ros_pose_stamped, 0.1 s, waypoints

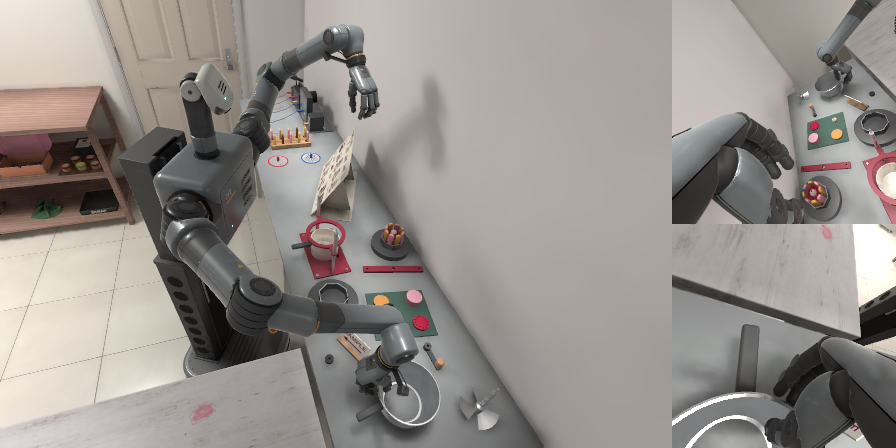R 631 -338 82, 42 3 -91, -90 -7 -42, 24, tips 17 27 123, 25 67 124, 6 67 124, -14 68 121. L 418 340 545, 0 0 -100, -71 70 0, 32, tips 17 -22 124, 26 -71 125, 6 -71 125, -15 -71 121. Base. Camera 510 -724 1023, -8 73 -68, 98 19 8
right_pose: {position: {x: 0.6307, y: -0.3378, z: 0.0823}, orientation: {x: -0.716, y: 0.664, z: -0.148, w: 0.156}}
right_gripper: {position: 0.0237}
right_thumb: {thumb_x: 0.0171, thumb_y: 0.0267, thumb_z: 0.1232}
right_index: {index_x: 0.0253, index_y: 0.0668, index_z: 0.1244}
right_middle: {middle_x: 0.0056, middle_y: 0.0670, middle_z: 0.1241}
right_ring: {ring_x: -0.0144, ring_y: 0.0677, ring_z: 0.1212}
left_pose: {position: {x: 0.4180, y: 0.3402, z: 0.5452}, orientation: {x: -0.387, y: 0.922, z: 0.000, w: 0.002}}
left_gripper: {position: 0.0324}
left_thumb: {thumb_x: 0.0165, thumb_y: -0.0219, thumb_z: 0.1237}
left_index: {index_x: 0.0257, index_y: -0.0707, index_z: 0.1248}
left_middle: {middle_x: 0.0056, middle_y: -0.0710, middle_z: 0.1247}
left_ring: {ring_x: -0.0148, ring_y: -0.0713, ring_z: 0.1209}
base: {forward: 0.0000, left: 0.0000, turn_left: 0.000}

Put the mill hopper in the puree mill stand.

right_pose: {position: {x: 0.6305, y: -0.3378, z: 0.0825}, orientation: {x: -0.717, y: 0.661, z: -0.147, w: 0.164}}
right_gripper: {position: 0.0158}
right_thumb: {thumb_x: 0.0171, thumb_y: 0.0307, thumb_z: 0.1232}
right_index: {index_x: 0.0253, index_y: 0.0628, index_z: 0.1244}
right_middle: {middle_x: 0.0056, middle_y: 0.0630, middle_z: 0.1241}
right_ring: {ring_x: -0.0144, ring_y: 0.0627, ring_z: 0.1212}
left_pose: {position: {x: 0.4181, y: 0.3402, z: 0.5453}, orientation: {x: -0.386, y: 0.923, z: 0.002, w: 0.004}}
left_gripper: {position: 0.0328}
left_thumb: {thumb_x: 0.0165, thumb_y: -0.0221, thumb_z: 0.1237}
left_index: {index_x: 0.0258, index_y: -0.0708, index_z: 0.1248}
left_ring: {ring_x: -0.0149, ring_y: -0.0709, ring_z: 0.1208}
